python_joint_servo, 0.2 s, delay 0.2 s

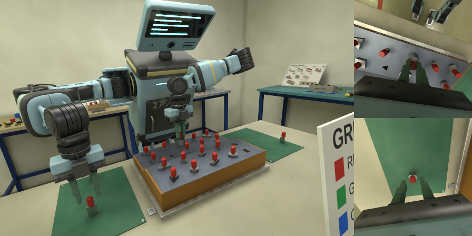R joints 115 67 -94 94 -89 86 -159, 504 -437 68, 0 1 -100, -10 100 1, 34. L joints 129 1 -101 107 -79 76 -72, 345 -69 90, 0 0 -100, -9 100 0, 15. Torso joints 423. Base. Camera 965 -391 378, -86 43 -29, 47 88 -7
right.servo_j([2.013, 1.175, -1.632, 1.632, -1.562, 1.508, -2.782])
right.gripper.move(0.034)
left.servo_j([2.253, 0.016, -1.769, 1.862, -1.379, 1.323, -1.260])
left.gripper.move(0.015)
torso.move(0.423)
base.move(0.000, 0.000, 0.000)

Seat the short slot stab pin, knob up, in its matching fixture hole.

right.servo_j([1.993, 1.173, -1.636, 1.629, -1.570, 1.487, -2.783])
left.servo_j([2.237, 0.011, -1.786, 1.862, -1.399, 1.310, -1.255])
left.gripper.move(0.011)
